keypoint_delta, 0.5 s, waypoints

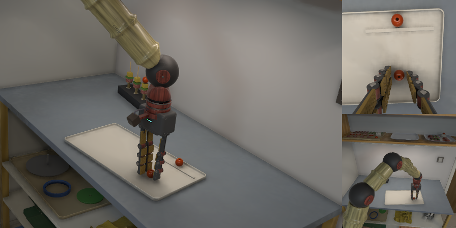R 25 663 1145, 0 100 0, 72 0 -69, 33. Base. Camera 691, 5 40 92, 99 -12 0

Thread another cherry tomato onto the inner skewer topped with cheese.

R500500500511500490489500511 B500500500
